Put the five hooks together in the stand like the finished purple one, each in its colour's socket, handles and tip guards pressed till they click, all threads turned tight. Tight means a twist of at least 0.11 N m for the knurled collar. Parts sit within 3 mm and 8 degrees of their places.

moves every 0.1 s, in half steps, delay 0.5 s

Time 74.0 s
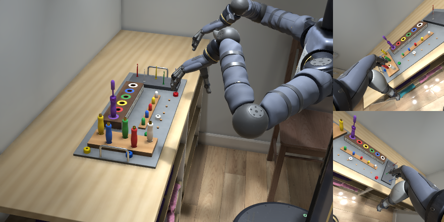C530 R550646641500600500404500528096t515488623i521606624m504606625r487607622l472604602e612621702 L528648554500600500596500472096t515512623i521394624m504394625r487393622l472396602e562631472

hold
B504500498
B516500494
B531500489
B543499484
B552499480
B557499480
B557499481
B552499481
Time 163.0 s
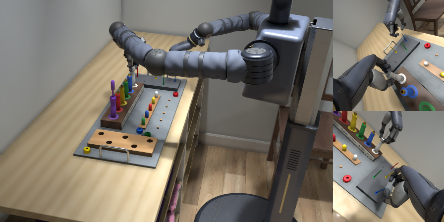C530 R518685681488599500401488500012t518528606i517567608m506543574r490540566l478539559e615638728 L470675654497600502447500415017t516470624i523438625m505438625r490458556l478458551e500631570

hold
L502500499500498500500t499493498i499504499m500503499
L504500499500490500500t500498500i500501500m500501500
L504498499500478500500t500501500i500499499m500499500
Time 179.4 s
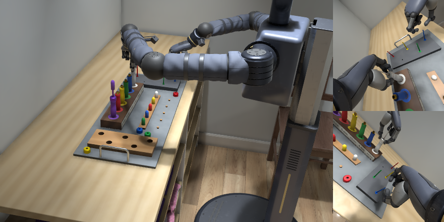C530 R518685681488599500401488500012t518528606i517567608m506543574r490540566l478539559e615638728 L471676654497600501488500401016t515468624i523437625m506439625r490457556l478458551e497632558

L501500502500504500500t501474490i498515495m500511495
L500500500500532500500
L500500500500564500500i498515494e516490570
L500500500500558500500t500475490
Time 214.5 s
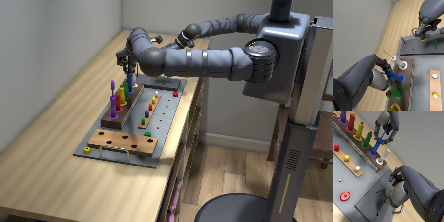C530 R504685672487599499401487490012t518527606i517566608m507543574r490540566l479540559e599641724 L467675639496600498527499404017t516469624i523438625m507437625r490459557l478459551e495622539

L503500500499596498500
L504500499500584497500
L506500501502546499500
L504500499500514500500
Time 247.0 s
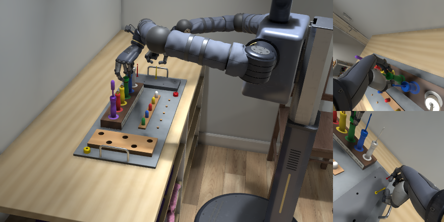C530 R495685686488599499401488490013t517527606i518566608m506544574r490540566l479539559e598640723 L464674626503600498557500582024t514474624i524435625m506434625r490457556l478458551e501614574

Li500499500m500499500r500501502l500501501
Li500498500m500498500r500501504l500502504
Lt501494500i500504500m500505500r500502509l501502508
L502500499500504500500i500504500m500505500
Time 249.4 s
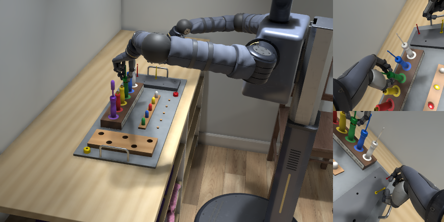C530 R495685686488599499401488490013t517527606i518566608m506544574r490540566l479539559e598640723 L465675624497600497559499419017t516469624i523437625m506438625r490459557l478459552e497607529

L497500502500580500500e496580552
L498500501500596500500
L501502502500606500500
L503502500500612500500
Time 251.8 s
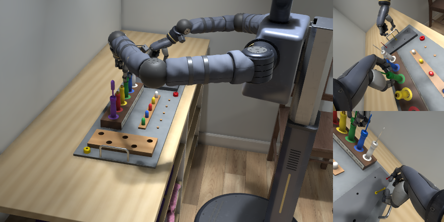C530 R495685686488599499401488490013t517527606i518566608m506544574r490540566l479539559e598640723 L466675625496600500502500400025t515473624i524433625m506432626r489458556l478458551e497624527

R500500500 L497500502500410500500e493488549
L497500502500398500500r500500502l501500502
L496500505500390500500r500500502l501500502e495496590
L496500505500386500500r500500502
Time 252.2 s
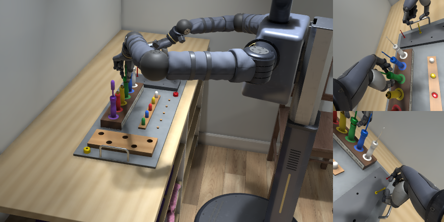C530 R495685686488599499401488490013t517527606i518566608m506544574r490540566l479539559e598641723 L466674625497600497560500420025t514473624i524433625m506432626r490459561l478460555e496616528

L497500502498384501500r500500502l500500502e508504610
L497500500497382500500
L497500500499382498500r500501501e522512602
L499502498499382498500l501500500e530496604
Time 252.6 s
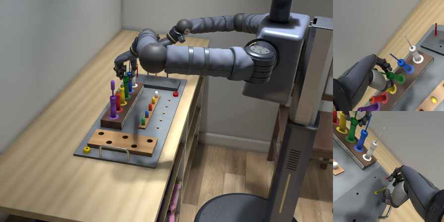C530 R495685686488599499401488490013t517527606i518566608m506544574r490540566l479539559e598640723 L466675626499600497596500471025t514473624i523433625m506432626r490459563l478461557e495615542

L502500496499384498500e536488598
L505498497500390500500e537498586
L503498498500428500500
L502500499500474500500
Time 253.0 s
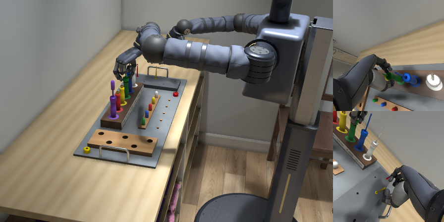C530 R495685686488599499401488490013t517527606i518566608m506544574r490540566l479539559e598640723 L465674626502600498583500555025t514473624i523433625m506432626r490459565l478461559e498617565

L500500497
hold
hold
hold
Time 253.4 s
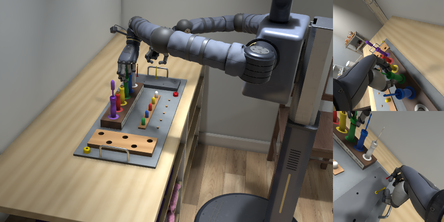C530 R495685686488599499401488490013t517527606i518566608m506544574r490540566l479539559e598641723 L465674626503600500516500599025t514473624i523433625m506432626r490460566l479461559e505616582

L498500501500504500500t501495500i500505500m500506500
L499500498500506500500
L500500497500512500500t500495500i500505500m500506500
L503500498500524500500t500497499i500501499m500502499
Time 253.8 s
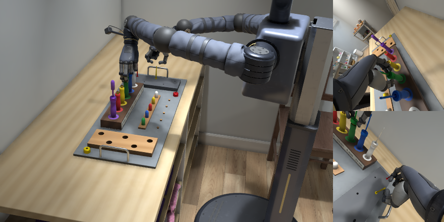C530 R495685686488599499401488490013t517527606i518566608m506544574r490540566l479539559e598641724 L465674625503600500511500599025t514473624i523433625m506432626r490460566l479461559e505617582

L503500498500558500500t500491497i499503499m500503498r500499498l500500499
L503500498500592500500t501485495i499506498m500505497r500500497l500500497
L502500496500608500500e474458420
L501500494500614500500t500486496i499508498m499505498r500500497l501499497
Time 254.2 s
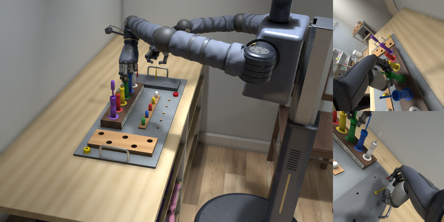C530 R495685686488599499401488490013t517527606i518566608m506544574r490540566l479539559e598641724 L465674625503600500514500599019t515471625i524436626m506436626r490460566l479461559e504616581

L499500496500614500500r500500497
L499500498502614499500t500486496i499509498m500506498l501499498e487482399
L499500498502616499500i499509497m500506498r500499497l500500498
L499500498502614499500e498498401
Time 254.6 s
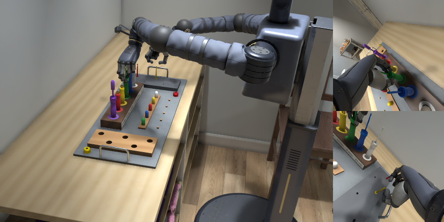C530 R495685686488599499401488490013t517527606i518566608m506544574r490540566l479539559e598641724 L465675625503600498562500579017t516469624i523436625m507438625r490460564l479461557e499610568

L499500498500604500500r500499497l500500498
L497500500500594500500e506496437
L498500501502586499500
L497500502502576499500m500505498r500499498l500499498
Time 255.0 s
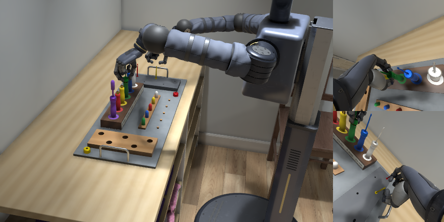C530 R495685686488599499401488490013t517527606i518566608m506544574r490540566l479539559e598640723 L465675625500600496600500503016t515468624i524436626m506438625r490460561l479459555e496606546

L496500501502568499500
L496500501502566499500t500487496i499507498m500504498r500499499
L497498502502566499500t500486496i499508498r500498499
Re500500500 L497498502500568500500m500505498e494564505
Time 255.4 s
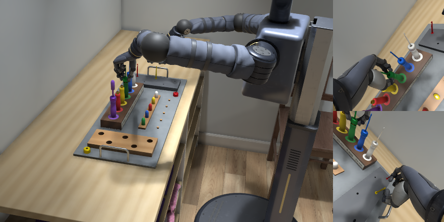C530 R495685686488599499401488490013t517527606i518566608m506544574r490540566l479539559e598641723 L465675624497600496574499433016t515469624i524437625m506438625r490459558l478459552e497606531

Re500500500 L498500501501568502500t500487496m500504499e494580516
L500500503501576502500t500486496e497586534
L498500501500590500500m500505498e497572568
L500500500500602500500
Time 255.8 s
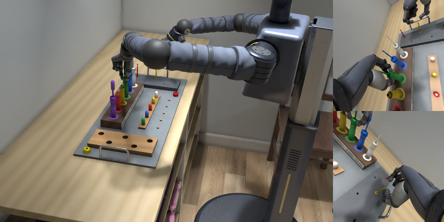C530 R495685686488599499401488490013t517527606i518566608m506544574r490540566l479539559e598641724 L464675625497600498530499405016t515469624i524437625m506438625r490458556l478458551e497612528

L503502500498610501500i498509497
L504500499498602501500e509476622
L504498499500560500500
hold
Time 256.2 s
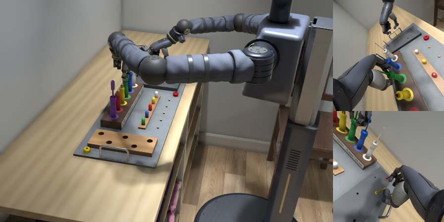C530 R495685686488599499401488490013t517527606i518566608m506544574r490540566l479539559e598641724 L464675625496600501475500403016t515468624i524436625m506438625r490457555l478458551e496629536

Lt501489497i499507498m500503499
Lt501490497i499506498
L502500499498500501500
Lt501491498m500503499
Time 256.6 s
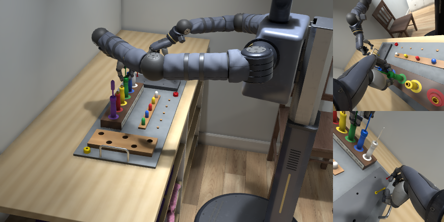C530 R495685686488599499401488490013t517527606i518566608m506544574r490540566l479539559e598640723 L465675625498600504417501445016t514469624i524437625m506438625r490457555l478458551e497628557

L502498499498494501500t500496499i500502500m500501500
L500498497500484500500t500499500i500499500m500499500
L502498496500454500500t500501500i500498500m500498500
L503500498498416501500t500503500i500497500m500497500e495510390
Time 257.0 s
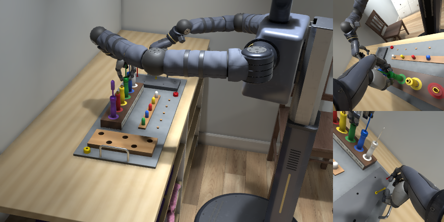C530 R495685686488599499401488490013t517527606i518566608m506544574r490540566l479539559e598640723 L465675625498600504415501447017t514469624i524436625m506438625r490457555l478458551e497628558

L505500497500400500500i500497500
L506498498502404499500m500498500e504482403
L504498502502410499500i499500500
L502500503502416499500i500501500m500500499
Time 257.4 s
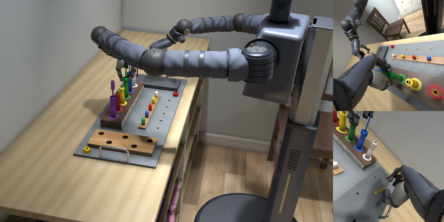C530 R495685686488599499401488490013t517527606i518566608m506544574r490540566l479539559e598640723 L465675625498600503421500439019t514470624i524436625m507436626r490457555l478458551e496629551

L501500504501422502500t501501500r500501501l500501501e503464470
L500498503501424502500r500501502
L501498502500424500500r500502506l500501504e500458503
L502500503500426500500i500499500r500501504l501501504
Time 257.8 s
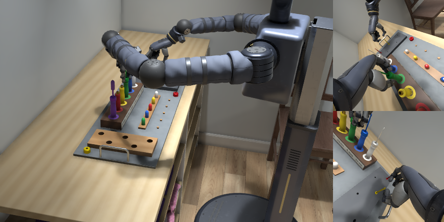C530 R495685686488599499401488490013t517527606i518566608m506544574r490540566l479539559e598640723 L466675624496600500480499402025t514473624i524433625m507433626r490457555l478458551e496626530

L501500504500426500500r500503504l501502504
L498500504500416500500r500502504l501501505e495486541
L497500502500404500500
L497498502500394500500
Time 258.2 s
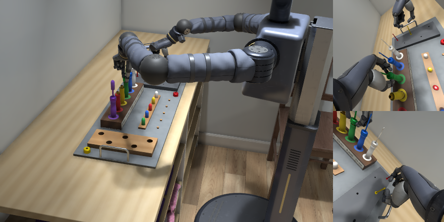C530 R495685686488599499401488490013t517527606i518566608m506544574r490540566l479539559e598640723 L466675625496600498538500407025t515473624i524434625m507433625r490458557l478459552e497618527

L498498504500388500500r500500502l500500501e498496600
L497500502500384500500
L496500501498382501500r500499501
L497502500499382498500e518518610
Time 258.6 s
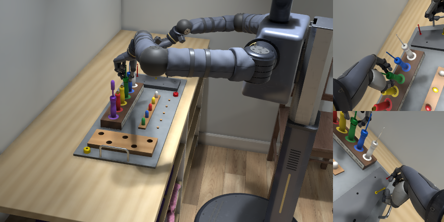C530 R495685686488599499401488490013t517527606i518566608m506544574r490540566l479539559e598641724 L466675625498600497584500446026t515473624i524433625m507433625r490461563l479461558e496615535

L499502498498382497500e527498606
L502500499499384498500e533488604
L503498498498384501500e540492597
L503498498500410500500
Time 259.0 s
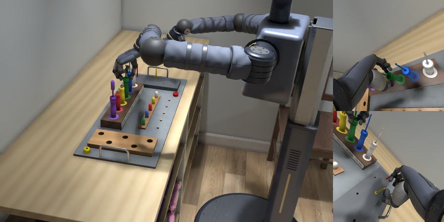C530 R495685686488599499401488490013t517527606i518566608m506544574r490540566l479539559e598641723 L465675626501600498596500527026t515473624i524433625m507433625r490461565l479461559e496616556

L502498499500458500500
hold
L499500498500500500500
hold
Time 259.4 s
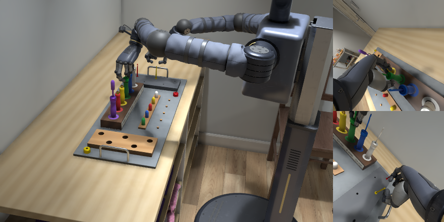C530 R495685686488599499401488490013t517527606i518566608m506544574r490540566l479539559e598641723 L465675626503600499540500592026t515473624i524433625m507433625r490460566l479461559e503616578

L500500500
L500500500500502500500t500495500i500505500m500504500
L499500498500504500500
L500500497500510500500t500495500i500505500m500504500
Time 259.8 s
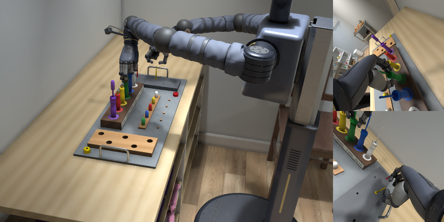C530 R495685686488599499401488490013t517527606i518566608m506544574r490540566l479539559e598640723 L465675625504600499511500599026t515473624i524433625m507433625r490460566l479461559e505617583

L502500499500516500500t500498500i500501500m500501500
L502500499500540500500t501491498i499503499m500502499r500500499l500500499
L503500498500576500500t501486495i499506498m499505498r500500497l501500497e476468439
L502500496502602499500t501485495i499508498
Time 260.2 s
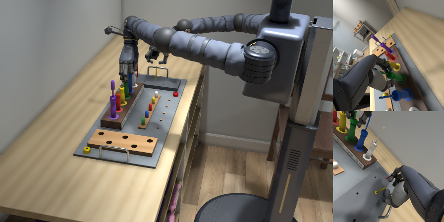C530 R495685686488599499401488490013t517527606i518566608m506544574r490540566l479539559e598640723 L465675626504600499511500599021t515471624i524435625m507435625r490460566l479461559e505617582

L502500496502612499500t501485495i499510497m500507498r500500497l501499497e475462410
L500500497500614500500r500500497l501500497
L500500497500614500500l500500498e485474400
L500500497502614499500r499500497l500500498
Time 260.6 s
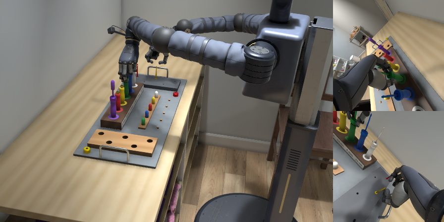C530 R495685686488599499401488490013t517527606i518566608m506544574r490540566l479539559e598640723 L465675625503600498535500594018t515469625i524436626m506436625r491460565l479461559e502613575

L499500498502616499500e495490397
L499500498502610499500r500499497l500499498
L499500498502600499500e504502423
L497500500502590499500
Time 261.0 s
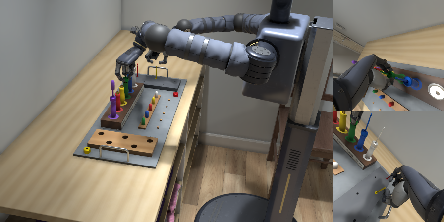C530 R495685686488599499401488490013t517527606i518566608m506544574r490540566l479539559e598641724 L465675625501600496593500535016t516468624i524436625m506438625r491460561l479461555e497606555

L498500501502580499500t500485495r499499499l500499499e504508460
L497500502502570499500
L497500502502566499500
L497500500501566502500r500499499l500499499
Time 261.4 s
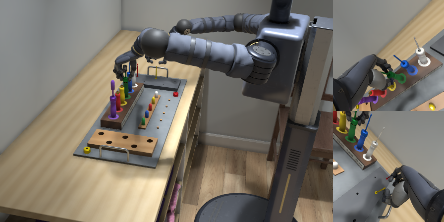C530 R495685686488599499401488490013t517527606i518566608m506544574r490540566l479539559e598641724 L465675624499600496589499454016t516468624i524436625m507438625r490460558l479460553e497605535

L498500501501568502500e495558496
L498500501500568500500e493576510
L498500501500570500500e496584525
L498500501500584500500e497582554
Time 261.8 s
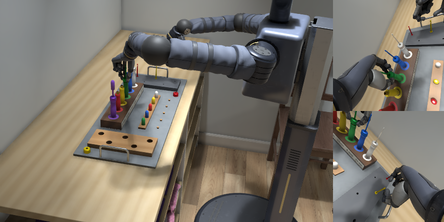C530 R495685686488599499401488490013t517527606i518566608m506544574r490540566l479539559e598640723 L465675625497600498548499412016t516469624i524437625m507438625r490459557l478459552e497609528

L498500501500598500500
L501500502500606500500
L503502500500608503500
L504500499501582502500e507478599
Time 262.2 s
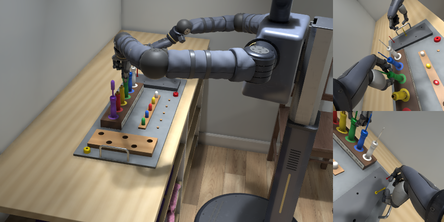C530 R495685686488599499401488490013t517527606i518566608m506544574r490540566l479539559e598641723 L464675625497600500499500400016t516469624i524436625m507438625r490458556l478458551e496624530

L502498499498538501500
L500498497
hold
hold
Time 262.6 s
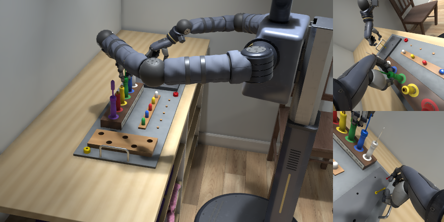C530 R495685686488599499401488490013t517527606i518566608m506544574r490540566l479539559e598640723 L464675625498600503432501427016t515469624i524437625m507438625r490458556l478458551e496630552

L500498500500500500500
L500498500500498500500t500490497i499506498m500504498r500499500
L500498500500490500500t500497499i500502499m500501499r500499500
L500498497500474500500t500501500i500499500m500499500r500501500
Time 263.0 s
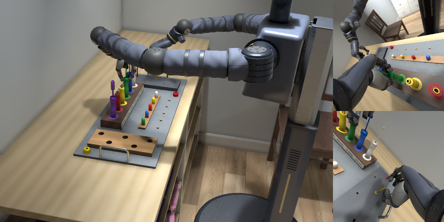C530 R495685686488599499401488490013t517527606i518566608m506544574r490540566l479539559e598641723 L465675625498600503415500447016t515468624i524437625m507438625r490458556l478458551e497627558

L502498496498440501500t500502500i500498500m500498500r500501500
L503498498498408501500t500503500i500497500m500497500
L503498498501398502500e501492388
L503498500503400500500e503450409
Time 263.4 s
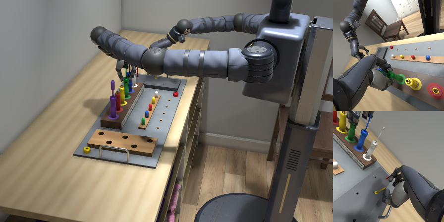C530 R495685686488599499401488490013t517527606i518566608m506544574r490540566l479539559e598640723 L465675625498600503416500446017t515469624i524436625m507438625r490457556l478458551e496628557

Re500500500 L504500502502410499500e504424438
L504502502502422499500r500500502l500501501
L502500503500428500500i499500500r500501504l500502504e506446484
L501500502500430500500m500499500r500503504l501503504
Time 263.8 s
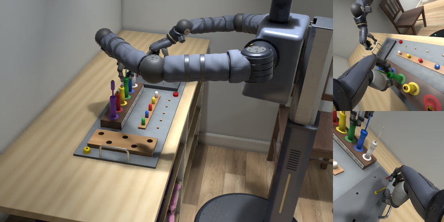C530 R495685686488599499401488490013t517527606i518566608m506544574r490540566l479539559e598641724 L465675625496600500454499411023t515472624i524434625m507434625r490458556l478458551e496628536

L498498501501432502500r500501506l501501505e504448509
L500500503502434499500t500501500
L501500504500430500500l500500503
L500500503500418500500r500500502e497482544
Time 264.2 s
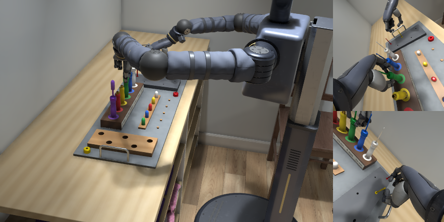C530 R495685686488599499401488490013t517527606i518566608m506544574r490540566l479539559e598641723 L466675625497600499516499401024t515473624i525433625m507434625r490458557l478459551e497614528

L500498503500406500500r500500502l500500502
L497500502500398500500r500500502e498488580
L498500504500390500500
L497498502498386501500
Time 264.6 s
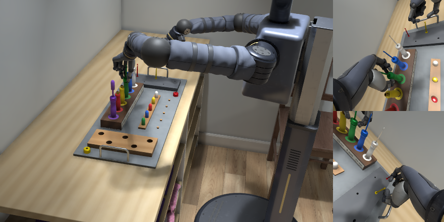C530 R495685686488599499401488490013t517527606i518566608m506544574r490540566l479539559e598641723 L466675625498600497568500427026t514473624i524433625m507433625r490460564l479460557e497607531

L498500501497384500500e511514605
L500502500499384498500
L503500498499388498500
L505502497499420498500e517520562
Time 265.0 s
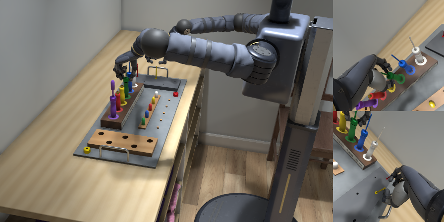C530 R495685686488599499401488490013t517527606i518566608m506544574r490540566l479539559e598641723 L465675625500600497598500482026t514474624i524433625m507433625r490460566l478461559e497604547

L503502498499466498500
hold
hold
L502500499500504500500t501499500i500501500m500501500
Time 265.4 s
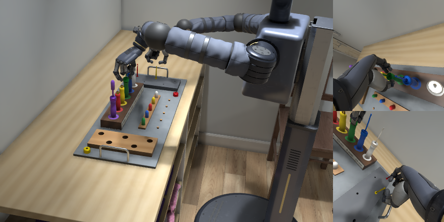C530 R495685686488599499401488490013t517527606i518566608m506544574r490540566l479539559e598640723 L465675626502600498577500564026t514474624i524433625m507433625r490460566l478461559e500609568

L503500500500508500500t501496500i500505500m500504500
L502500499500514500500
L502498496500524500500t500496500i500505500m500504500
L502500496502558499500t500501500i500501500m499500500
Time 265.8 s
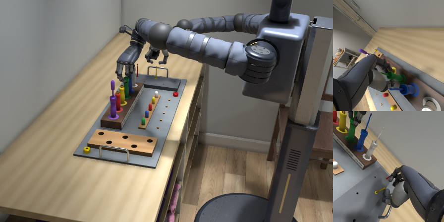C530 R495685686488599499401488490013t517527606i518566608m506544574r490540566l479539559e598640723 L465675625503600498558500581026t514474624i524433625m507433625r490460566l478461559e501610572

L500500497502594499500t500494499i499503499m499502499r500500499
L500500497500610500500t500488497i499506498m500504498r500500497l501500498e485476407
L499500498500612500500t501485495i499508497m500506497
L499500498502612499500t501487496r500500497l501499497e494494399
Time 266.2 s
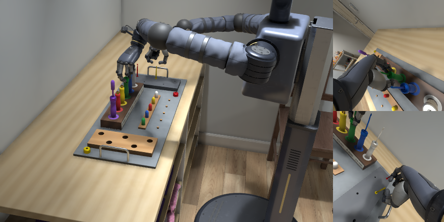C530 R495685686488599499401488490013t517527606i518566608m506544574r490540566l479539559e598640723 L465675625503600497565500576020t515471624i524436626m507436625r490460566l478461559e500609569

L497500500502610499500t501487496i499510497m500505499r500500497
L497500500503602500500r500500497l500500498e503504419
L497500500503592500500r500500497l500500498e507494441
L498500501502582499500r500500497l500500498
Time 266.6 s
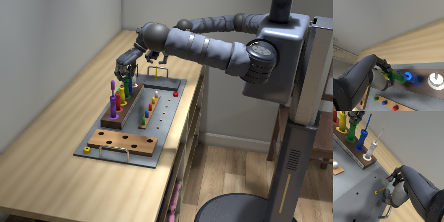C530 R495685686488599499401488490013t517527606i518566608m506544574r490540566l479539559e598640723 L465675625501600496599500516017t516469624i524436626m506438624r490460564l479461558e497605550

L498500501502574499500
L497500500502568499500t501489497i498509498m500503499r500499498l500499498
L497500500500566500500t501491498i498507498m500502499l500499498
L498500501500568500500r499499498l500499498e493564497
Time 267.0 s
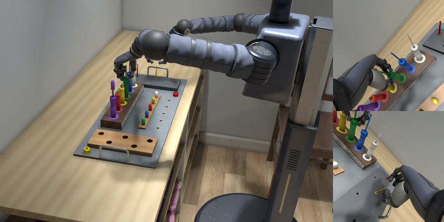C530 R495685686488599499401488490013t517527606i518566608m506544574r490540566l479539559e598641723 L465675624498600497580500440016t515469624i524436625m506439624r490460561l479460555e497604533

L498500501500572500500t501489497i499508498m499503499r499499499e492588506
L497500500501576502500t501490497i499507498m500502499e496592522
L498500501501588502500r500498499e496584557
L498500501500600500500t501488496i499509497m500503498
